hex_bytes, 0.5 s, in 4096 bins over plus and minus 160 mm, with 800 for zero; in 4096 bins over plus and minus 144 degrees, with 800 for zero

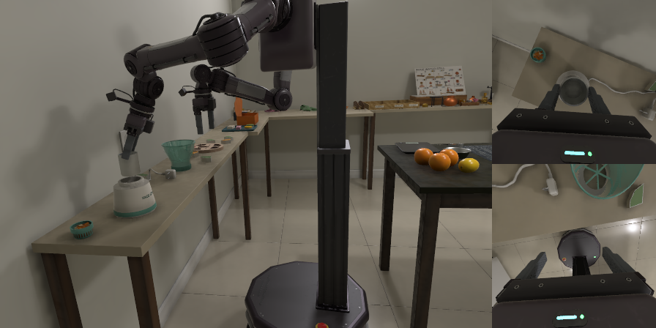R -170 190 1256, 0 100 0, 25 0 97, 110. L -363 198 928, -41 91 -6, -14 1 99, 55. Base. Camera 383, -2 26 96, 100 6 0

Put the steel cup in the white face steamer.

8048028028008008000007957F896D80080080086F800800800
